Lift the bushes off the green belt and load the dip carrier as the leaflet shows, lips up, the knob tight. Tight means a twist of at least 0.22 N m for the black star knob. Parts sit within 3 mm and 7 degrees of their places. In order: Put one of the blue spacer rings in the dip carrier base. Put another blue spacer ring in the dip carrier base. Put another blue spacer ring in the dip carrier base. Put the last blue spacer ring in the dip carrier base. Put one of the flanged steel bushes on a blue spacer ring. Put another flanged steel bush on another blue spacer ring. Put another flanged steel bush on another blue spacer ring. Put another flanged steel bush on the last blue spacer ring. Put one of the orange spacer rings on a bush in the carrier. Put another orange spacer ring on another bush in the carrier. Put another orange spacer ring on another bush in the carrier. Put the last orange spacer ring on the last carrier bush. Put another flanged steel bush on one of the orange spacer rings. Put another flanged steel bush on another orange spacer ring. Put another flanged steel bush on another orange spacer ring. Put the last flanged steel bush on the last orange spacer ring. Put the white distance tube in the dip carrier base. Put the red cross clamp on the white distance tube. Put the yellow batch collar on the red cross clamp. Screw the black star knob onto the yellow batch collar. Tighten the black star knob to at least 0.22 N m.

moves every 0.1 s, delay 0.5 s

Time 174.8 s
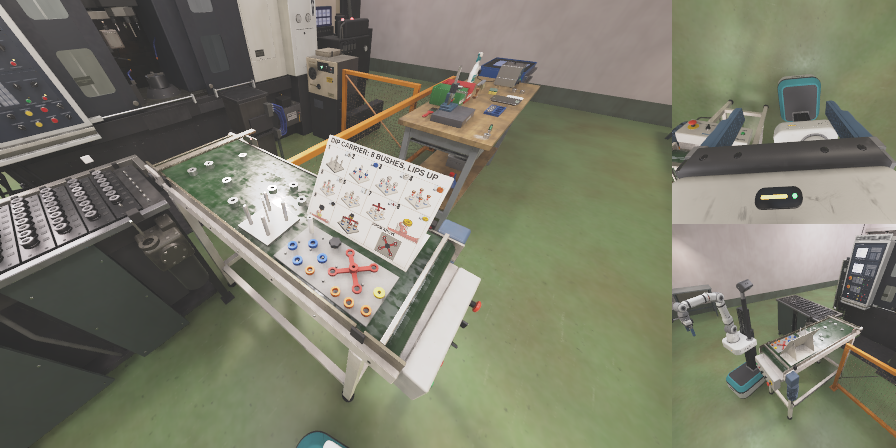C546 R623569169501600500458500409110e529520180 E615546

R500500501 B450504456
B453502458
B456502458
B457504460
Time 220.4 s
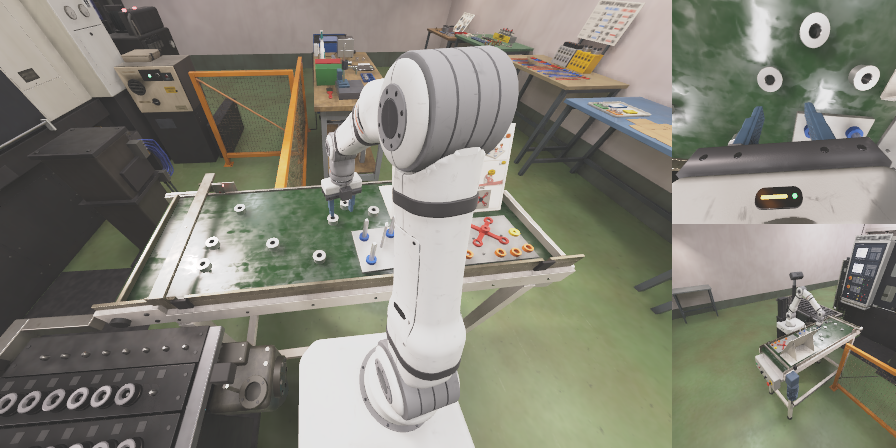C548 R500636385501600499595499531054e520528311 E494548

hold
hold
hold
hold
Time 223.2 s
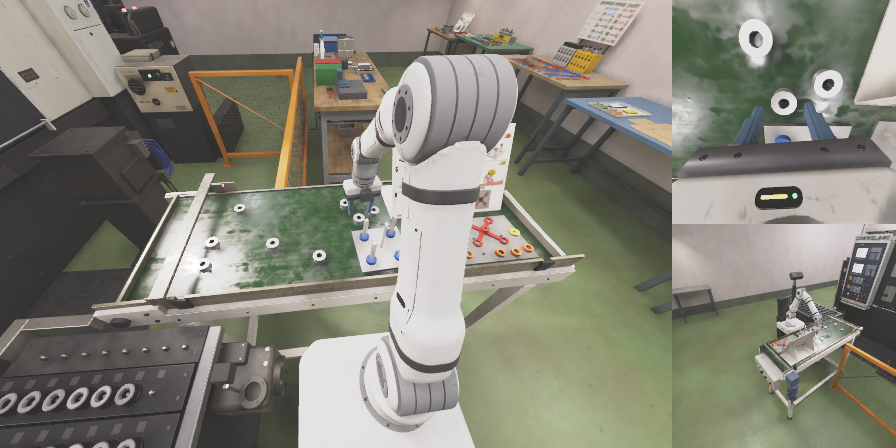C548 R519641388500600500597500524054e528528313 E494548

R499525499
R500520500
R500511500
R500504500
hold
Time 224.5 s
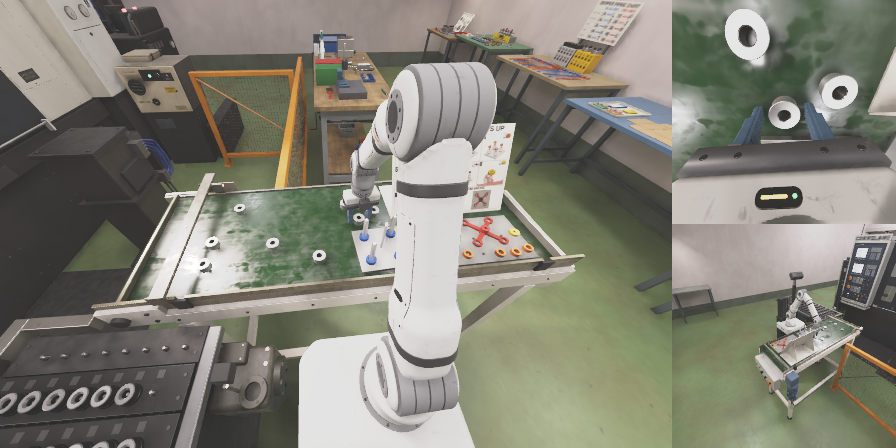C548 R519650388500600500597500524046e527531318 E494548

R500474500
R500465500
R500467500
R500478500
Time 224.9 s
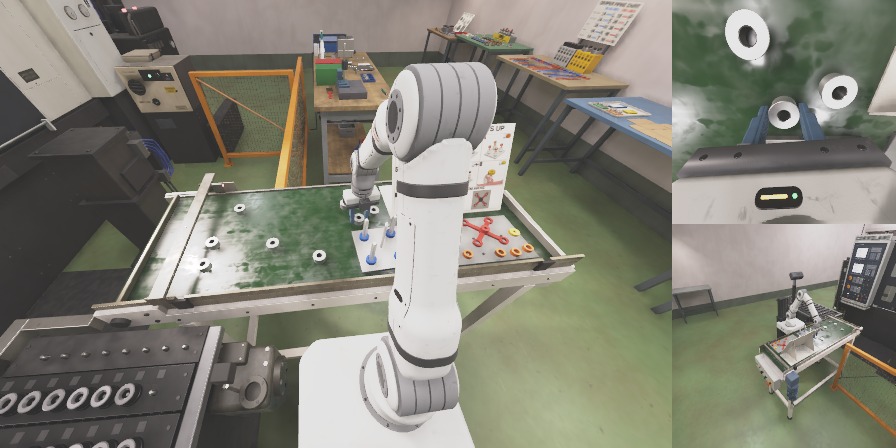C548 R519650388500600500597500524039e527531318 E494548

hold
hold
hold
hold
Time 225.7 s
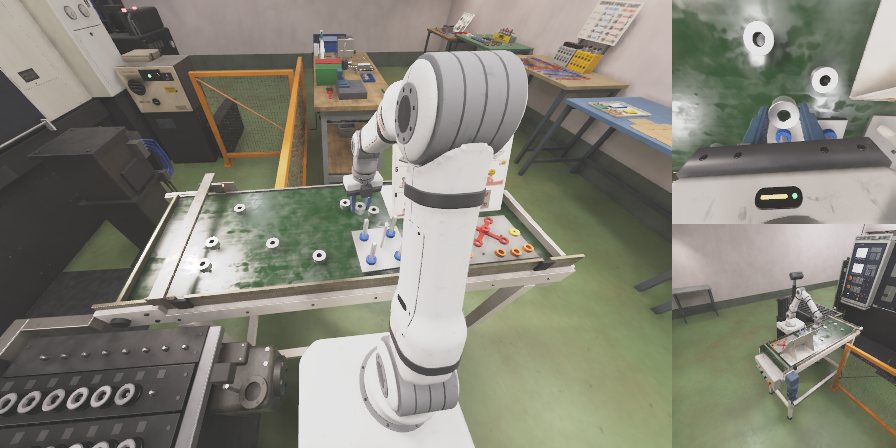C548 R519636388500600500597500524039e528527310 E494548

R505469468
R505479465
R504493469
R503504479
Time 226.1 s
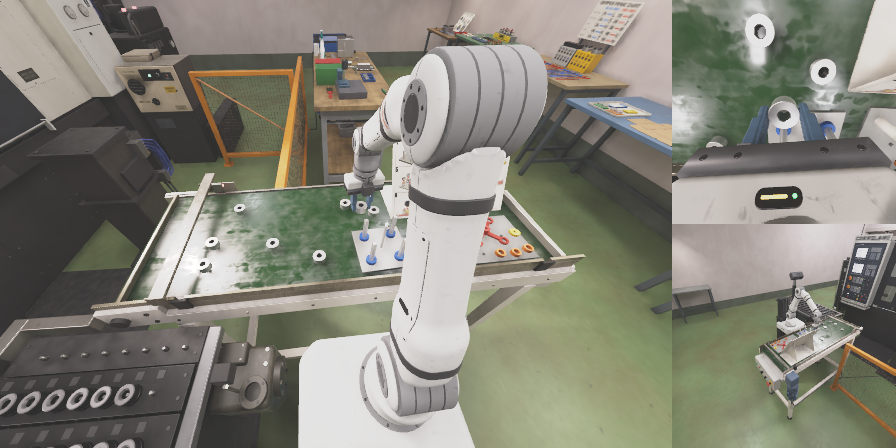C548 R520629383500600500597500524039e529524303 E494548

R502507490
R501503497
R500499499
hold
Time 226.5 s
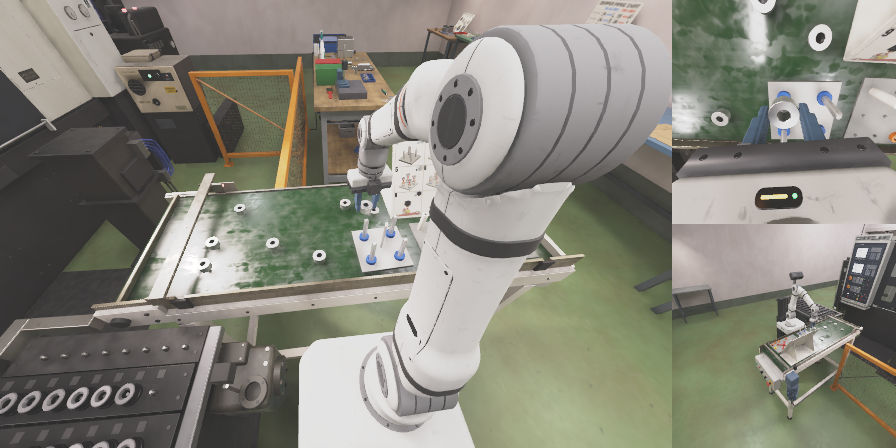C548 R521620371500600501597500524039e531520288 E494548

hold
R500502499
R500506498
R500510498
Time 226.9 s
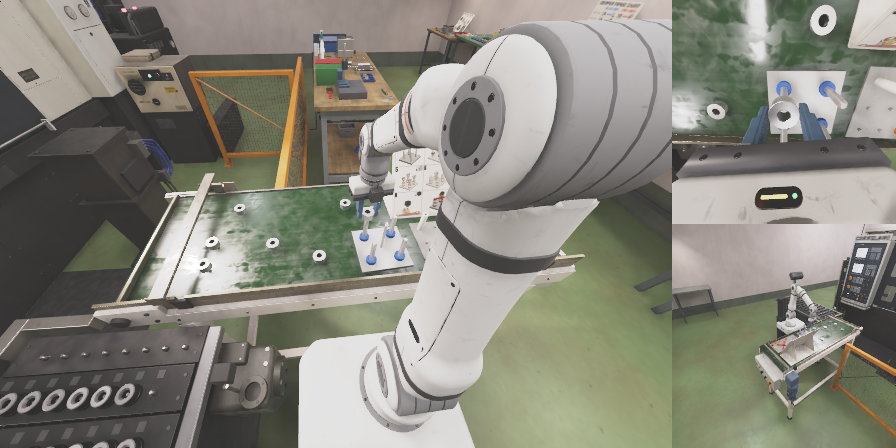C548 R522622368500600500597500524039e531519286 E494548

R500513499
R500518500
R500524500
R500531500
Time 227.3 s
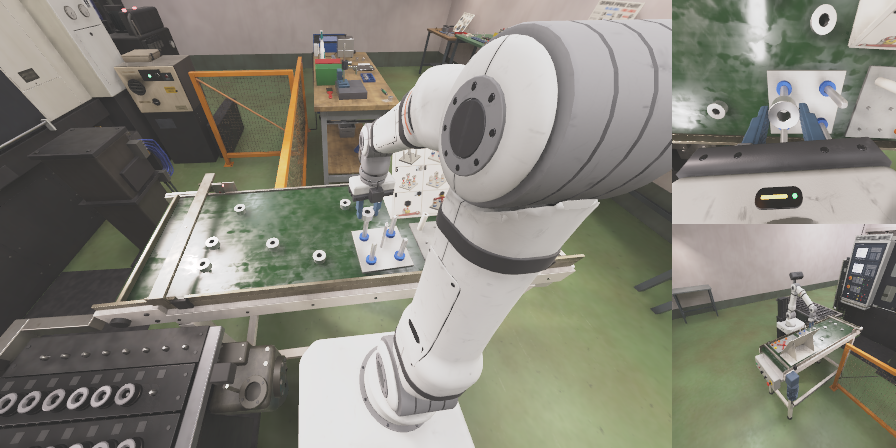C548 R522623367500600500597500524039e531519286 E494548

R500534500
R500529500
R500521499500500500515
R500511499
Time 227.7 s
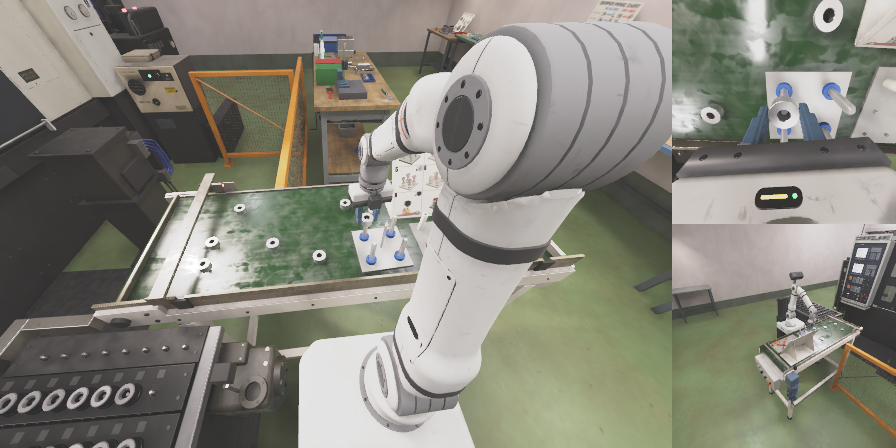C548 R522631367500600500597500524039e530520290 E494548

hold
hold
hold
hold
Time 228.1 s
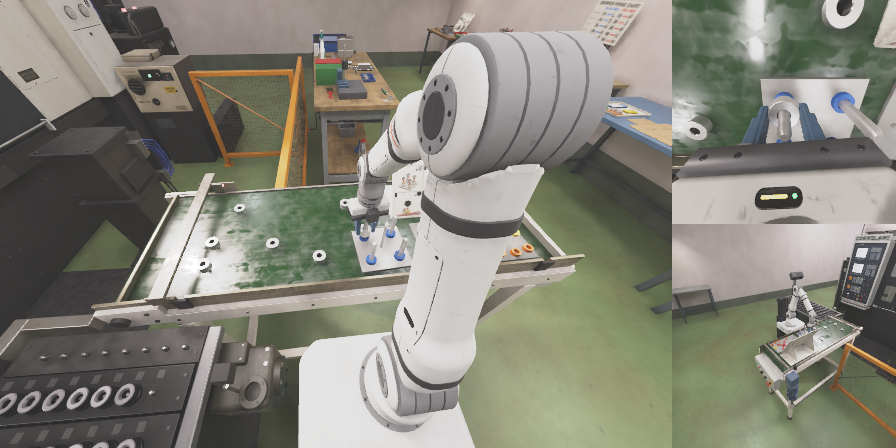C548 R522643367500600500597500524039e530522298 E494548

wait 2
R500486500
R500471500
R500457500
R497453498500501500500
R483461492500504500500
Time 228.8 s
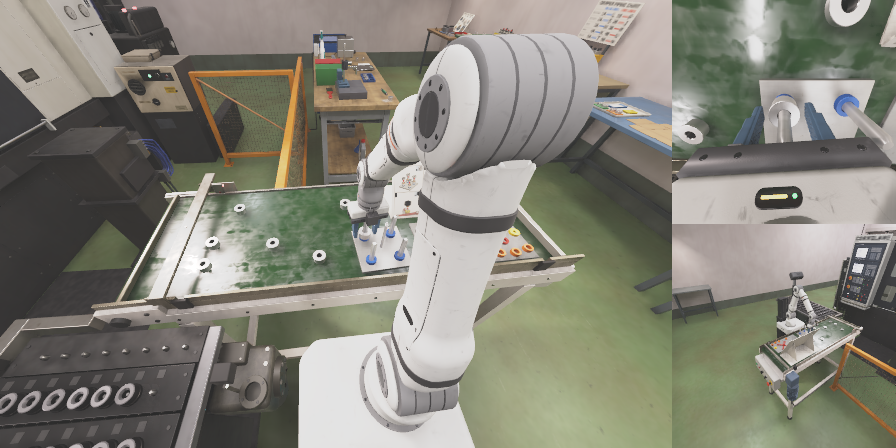C548 R522644367500600500597500524054e529522299 E494548

R469476483500508500500
R459494478500510500500
R457509477500511500500
R457520477499510500500
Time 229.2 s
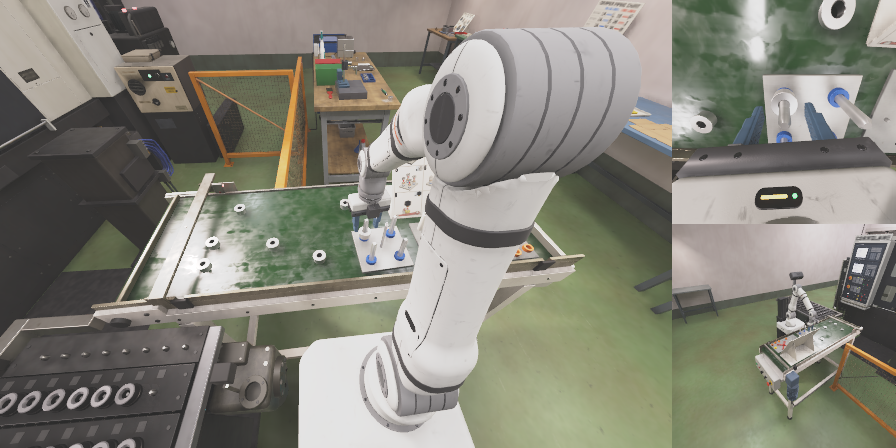C548 R522631367500600500597500524054e530520289 E494548

R458525478499510500500
R460527479500510500500
R463528480500509501500
R472526485500507501500
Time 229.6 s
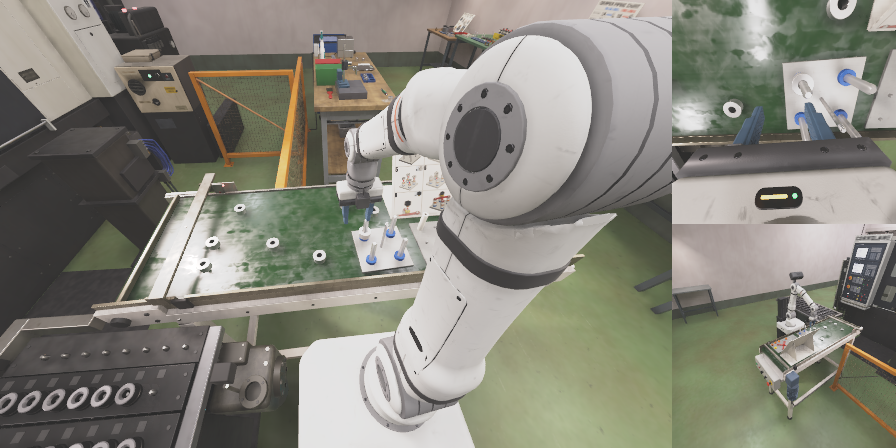C548 R509623360500600501599500513054e529519282 E494548

R482522490500505501500
R491513495
R497506498
hold
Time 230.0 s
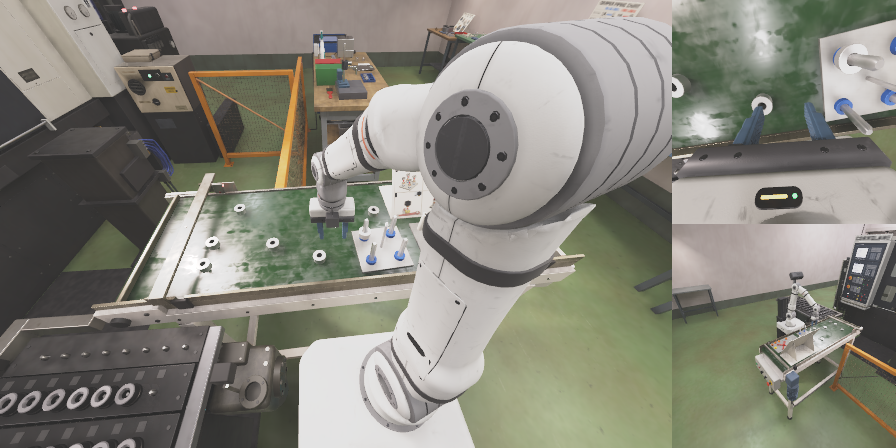C548 R493633352501600500600499499054e525519285 E494548

R500500500
hold
R500505500
R500516501
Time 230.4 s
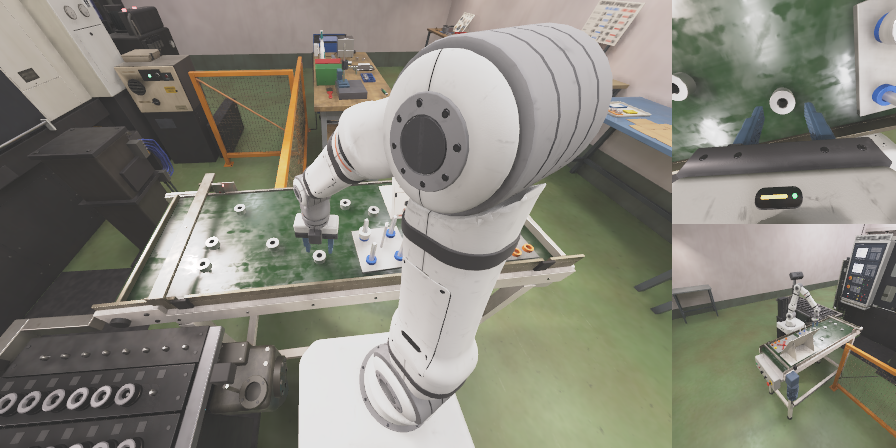C548 R486640348500600500600500493054e522520288 E494548

R499523501
R499523500
R500516499
R501508499
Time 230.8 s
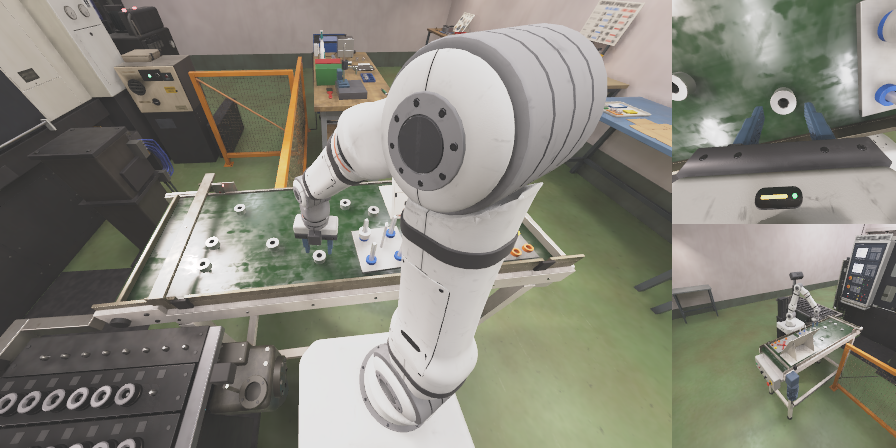C548 R486641348500600500600500493054e521520288 E494548

hold
hold
R500499500500500500460
R500500500500500500460
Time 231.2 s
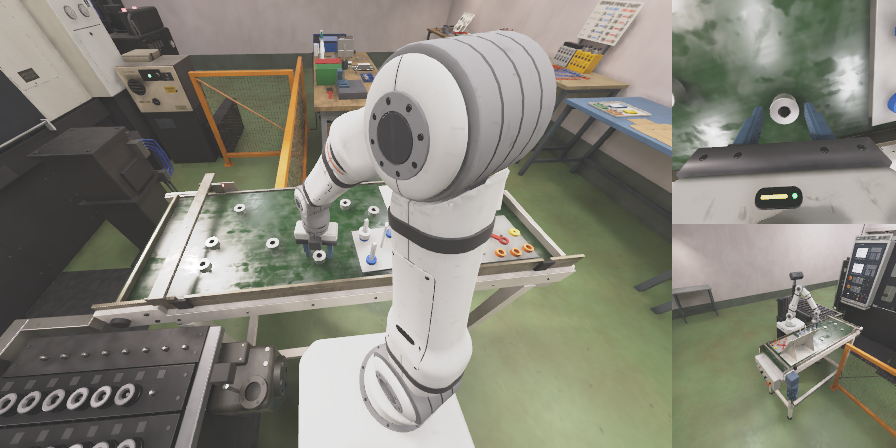C548 R486649348500600500600500493054e518522294 E494548

R500500500500500500460
R500500500500500500460
R500500500500500500490
R500500500500500500490
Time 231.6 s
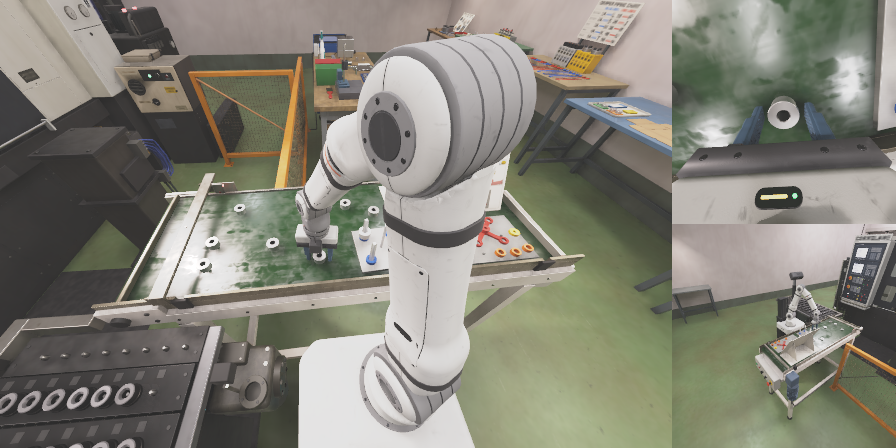C548 R486650348500600500600500493052e518522295 E494548

R500493500500500500490
R500480501
R500469501
R500464500
R500472500
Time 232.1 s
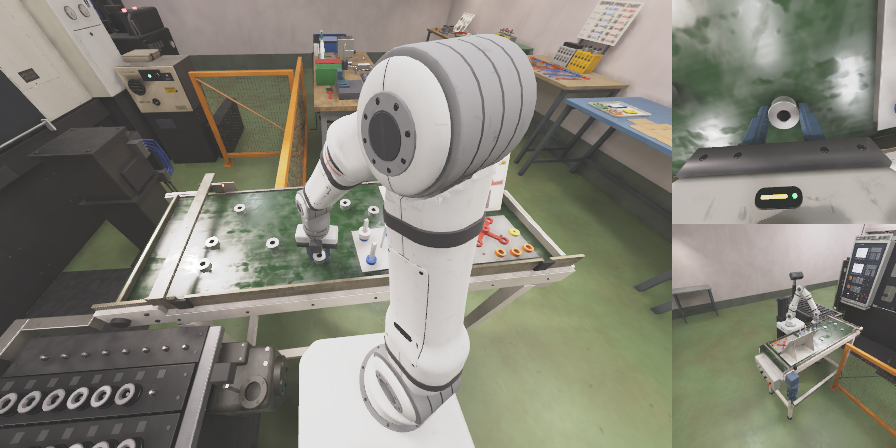C548 R486650348500600500600500493039e518522295 E494548

R500485500
hold
hold
hold
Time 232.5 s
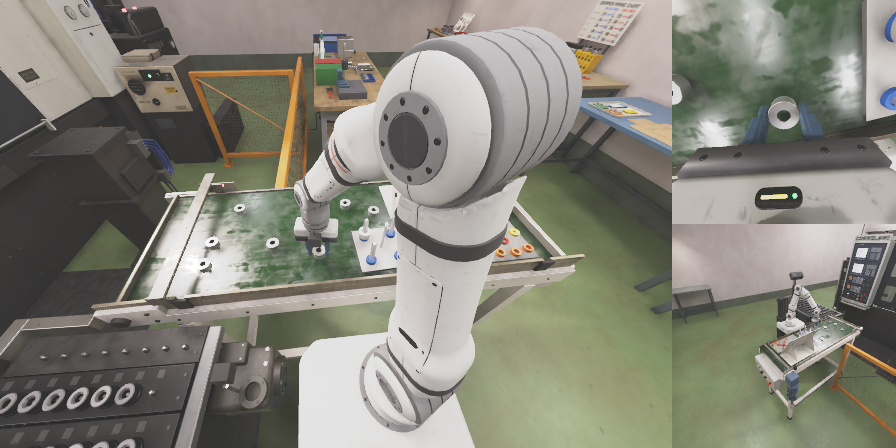C548 R486640348500600500600500493039e522520288 E494548

R512493499500504500500
R525486498500509500500
R538478496500513500500
R544475495500515500500
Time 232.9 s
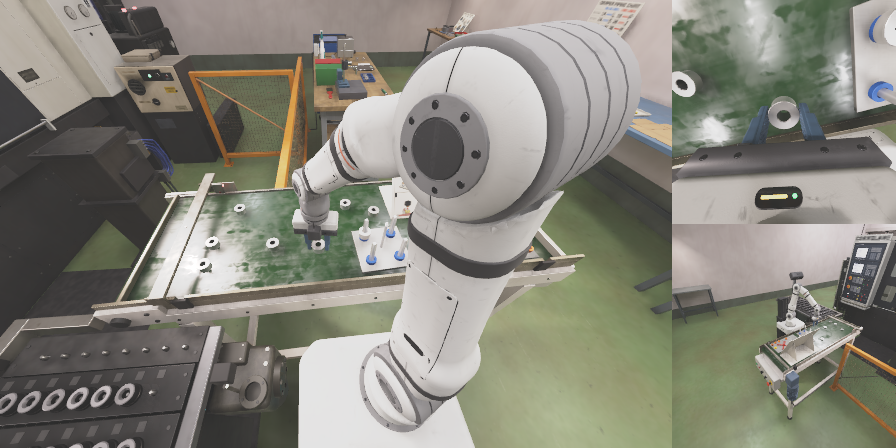C548 R486636348500600500600500493039e523520285 E494548

R546474496500516499500
R547475496500517499500
R548478496500517499500
R547483496500517499500
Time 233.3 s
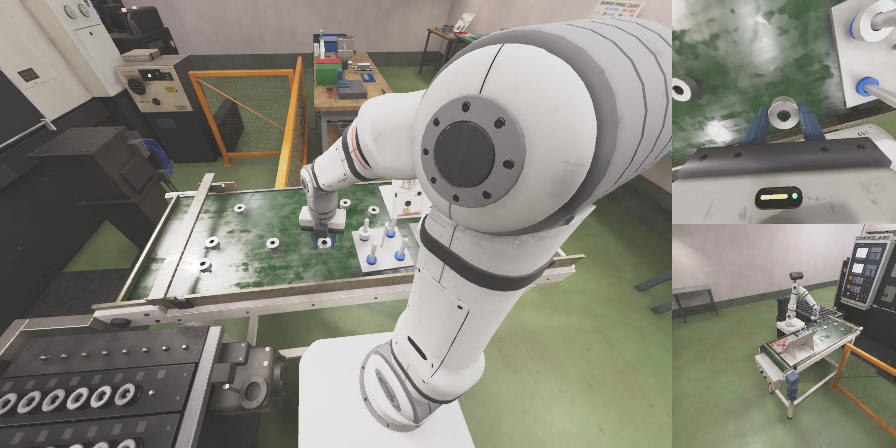C548 R494632347499600500598501483039e528519280 E494548

R539495497500514499500
R527505498499510499500
R514507499
hold
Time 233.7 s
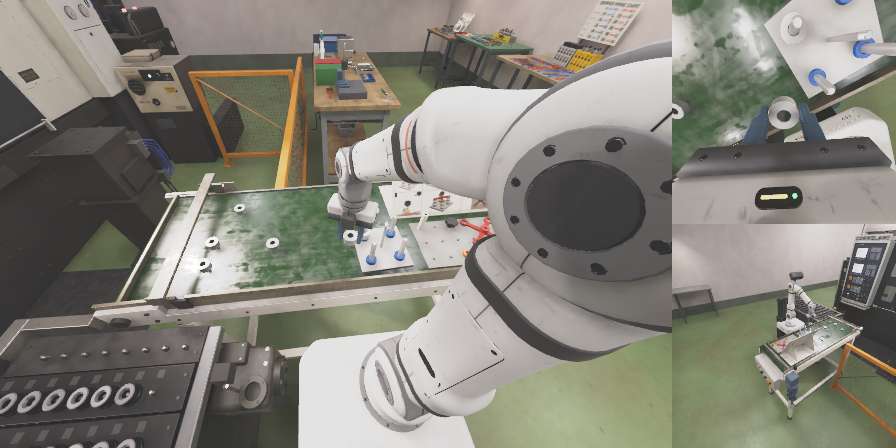C548 R513622346499600500592501461039e533518267 E494548

hold
hold
hold
R500506500
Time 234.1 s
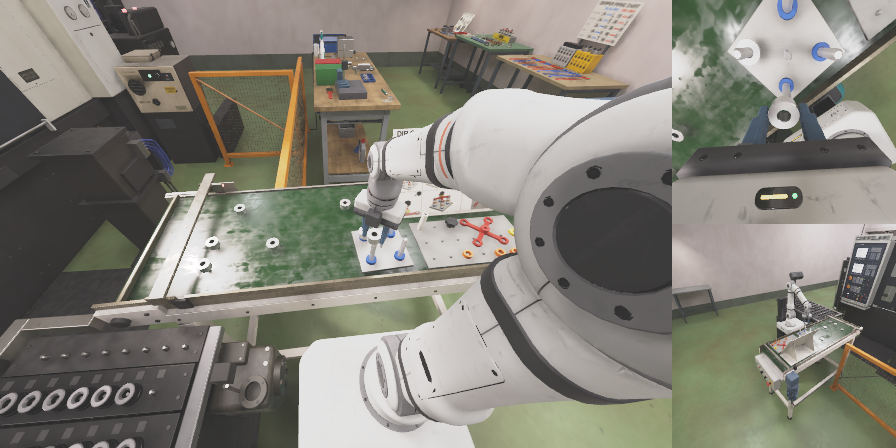C548 R525622345500600500585500447039e533518264 E494548

R500512499
R500518499
R500521500
R500530499
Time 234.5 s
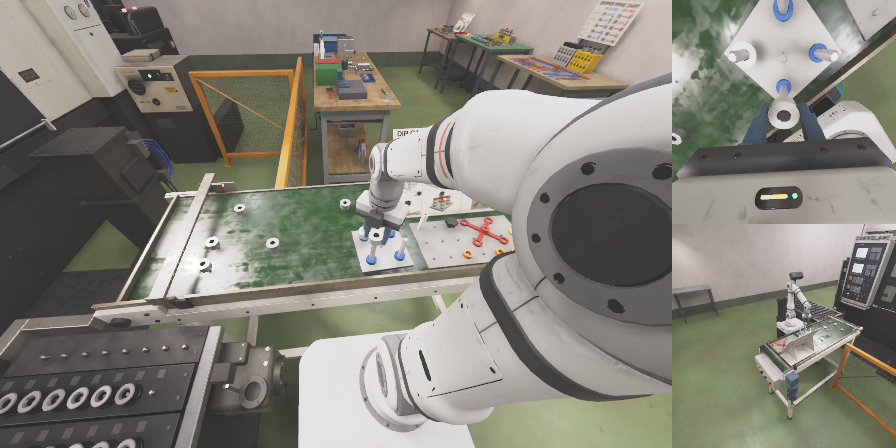C548 R525622345500600500585500448039e533518264 E494548

R500537499
R500535499500500500500
R499528499500500500515
R499515499
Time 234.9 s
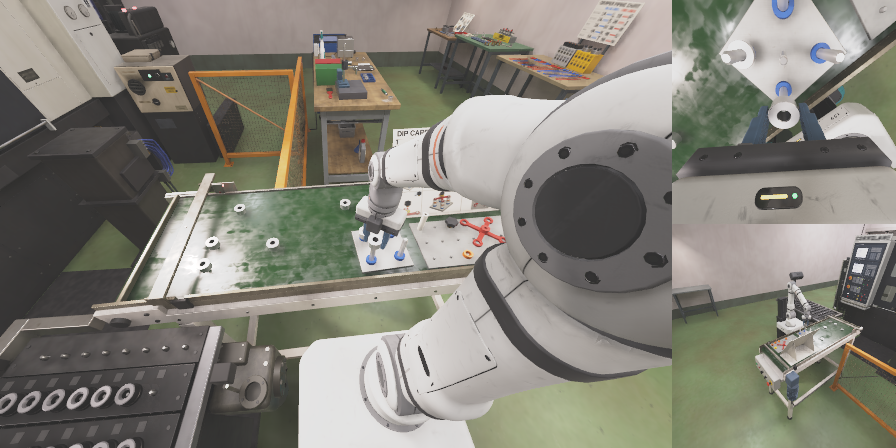C548 R525628345500600500585500448039e533518268 E494548

hold
R500500499
hold
hold
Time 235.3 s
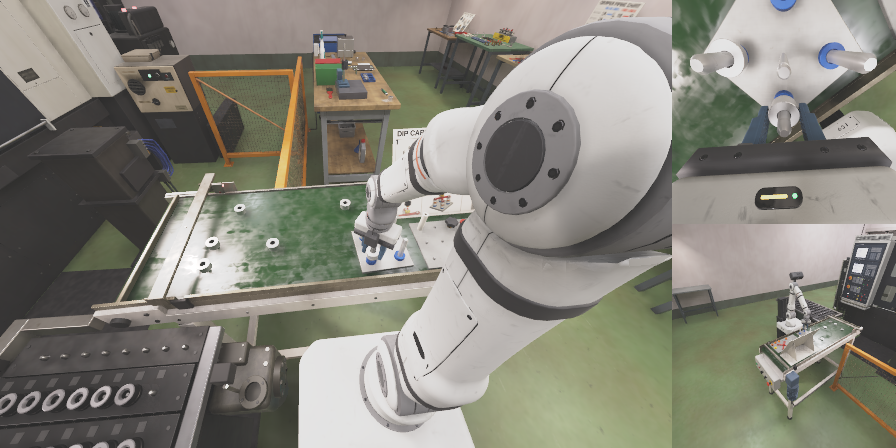C548 R525642345500600500585500448039e532518278 E494548

hold
R500485500
R500469501
R500454501
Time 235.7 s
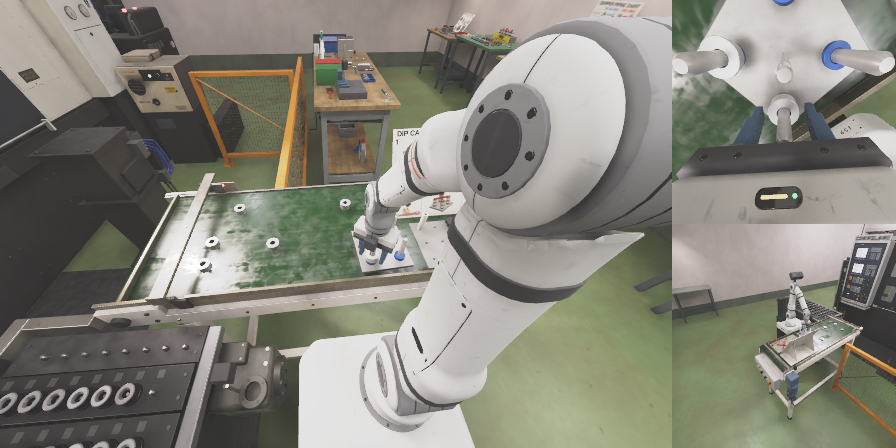C548 R525643344500600500585500448054e532518280 E494548

R499450505500499500500
R495453519500496500500
R490463533500493500500
R487479545499490500500
R486494551499489500500
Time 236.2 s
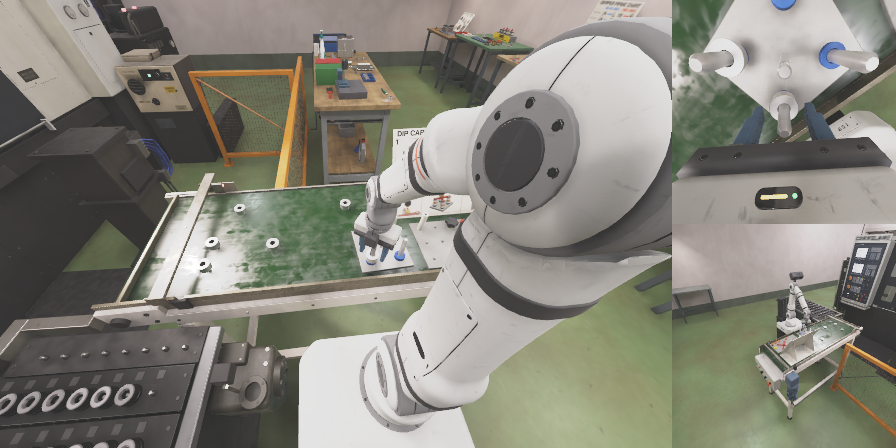C548 R525635345500600500585500448054e533518271 E494548

R485508552500489500500
R485516552500489500500
R486521551500489500500
R486524550501489500500
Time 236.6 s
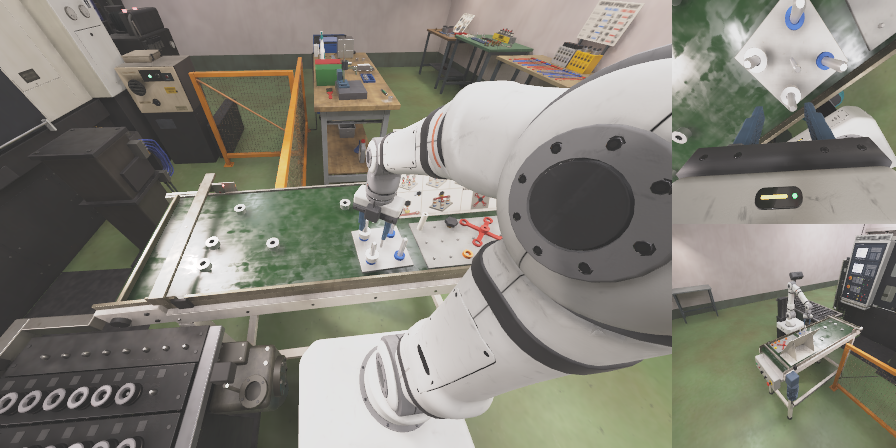C548 R523618353500600501588500453054e532518273 E494548

R486525549501489501500
R486525549501489501500
R487525549501489500500
R487525546501490500500
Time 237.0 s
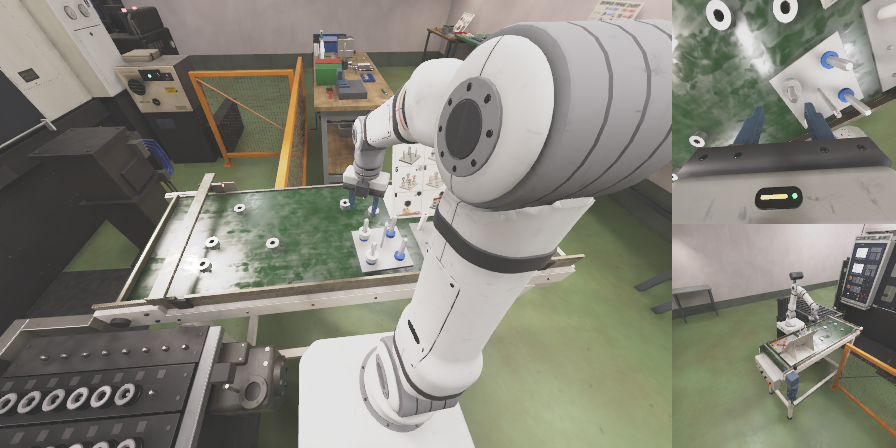C548 R517621374500600499595499468054e529521295 E494548

R490524535501492500500
R493522524501495500500
R497514512
hold
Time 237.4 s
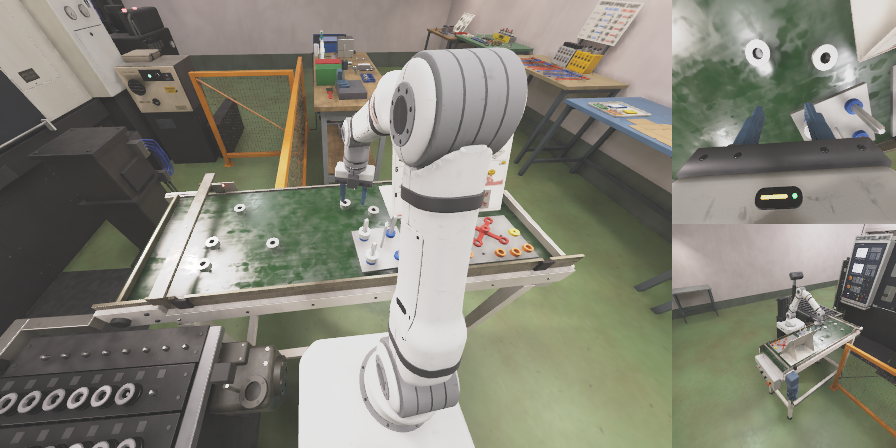C548 R511631394500600499598500482054e525530316 E494548

hold
hold
hold
R500510500
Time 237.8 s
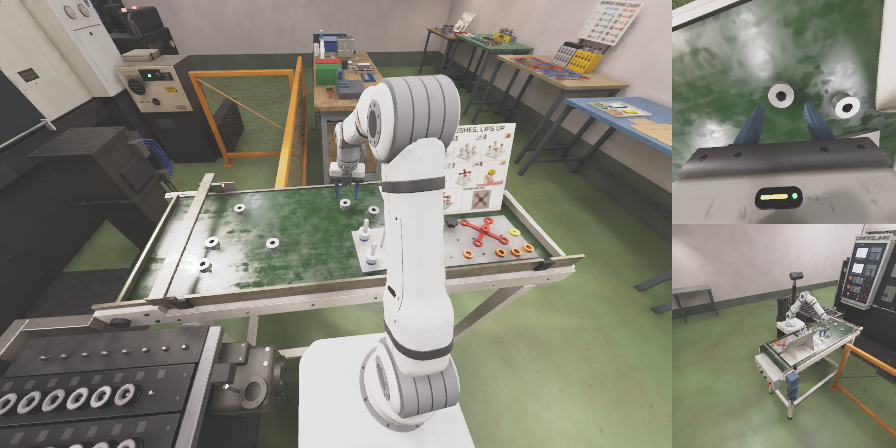C548 R508640407500600500600500492054e522537327 E494548

R500520500
R500524500
R500520500
R500511499
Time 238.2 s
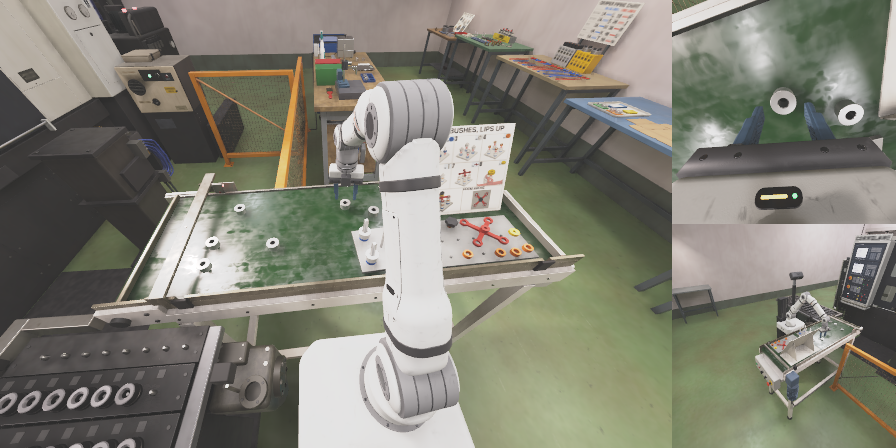C548 R508641407500600500600500492054e522537327 E494548

hold
hold
R500500500500500500460
R500500500500500500460
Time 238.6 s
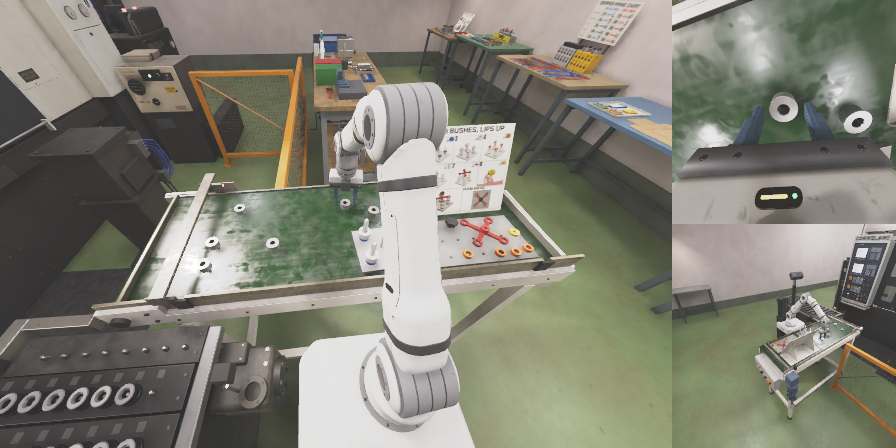C548 R508648407500600500600500492054e522540330 E494548

R500500500500500500460
R500499500500500500460
R500499500500500500490
R500499500500500500490
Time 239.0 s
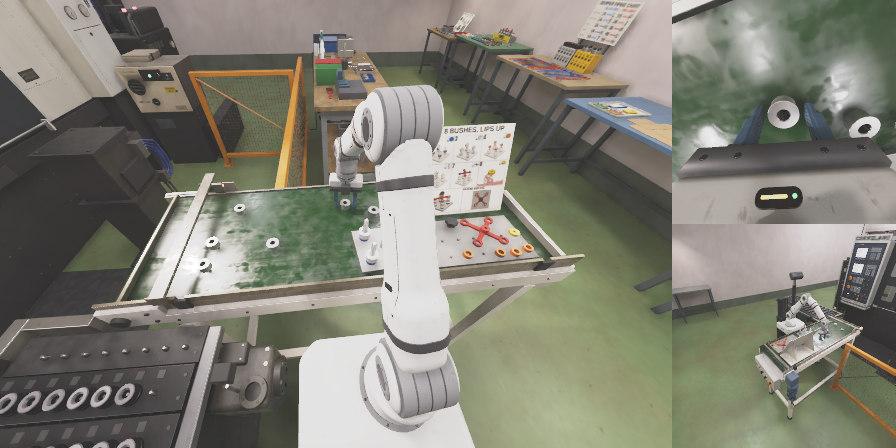C548 R508650407500600500600500492054e521540331 E494548

R500497500500500500490
R500486500
R500474500
R500466499
R500466500
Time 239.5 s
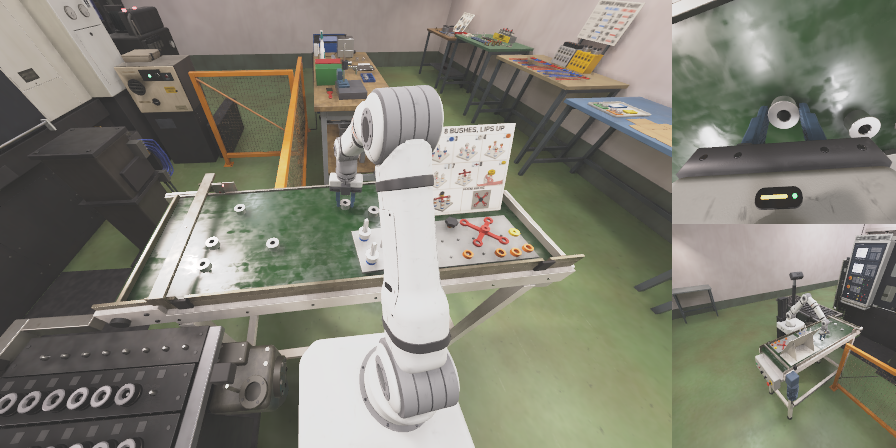C548 R508650407500600500600500492040e521540331 E494548

R500478500
R500491500
hold
hold
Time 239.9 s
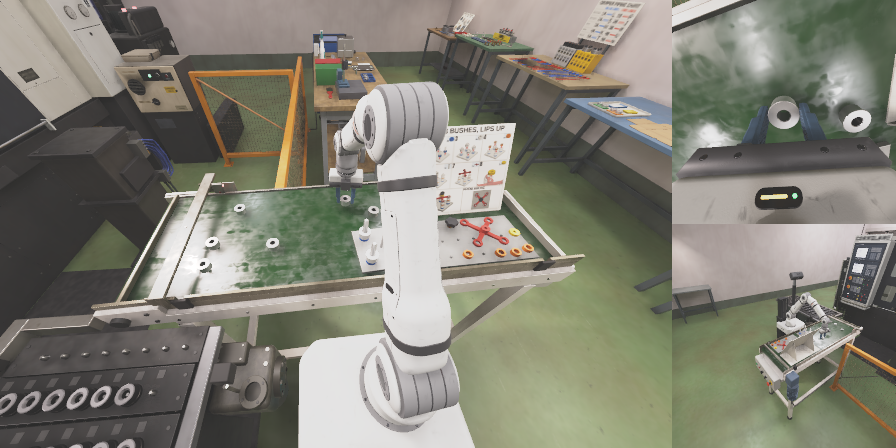C548 R508642407500600500600500492040e522537327 E494548

R509494490
R519488480
R529482471
R533480467
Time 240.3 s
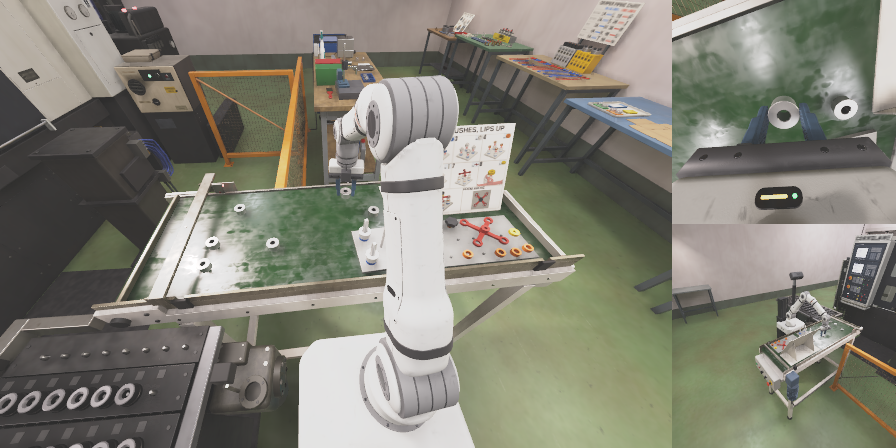C548 R508636407500600500600500492040e522536325 E494548

R535480465
R535479463
R536479463499501500500
R536479464
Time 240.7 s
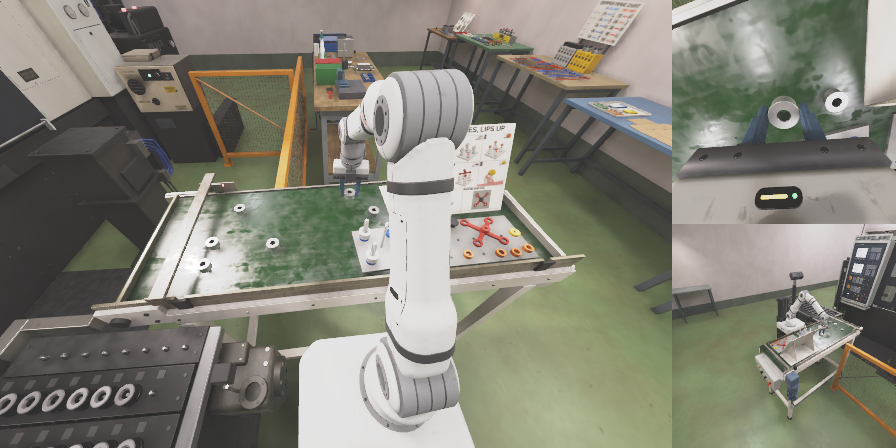C548 R514632401500600501600500492040e526531319 E494548

R536483464
R534488465
R527498471
R519507480
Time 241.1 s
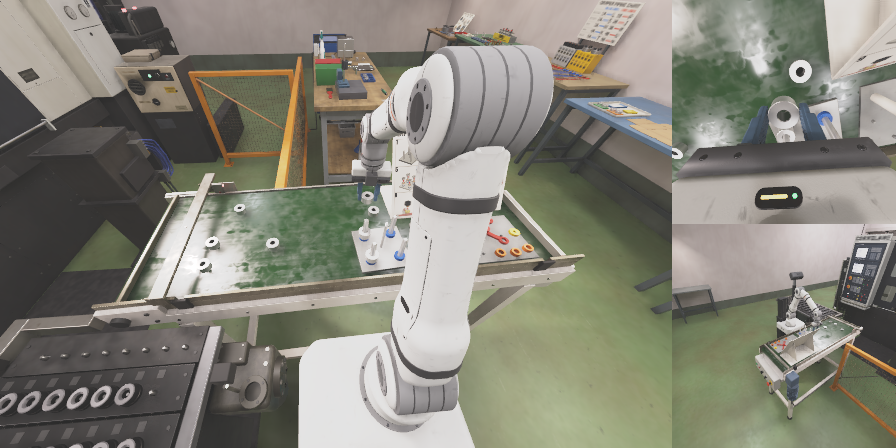C548 R528624386500600501600500492040e531524303 E494548

R510508491
R504503497
hold
hold
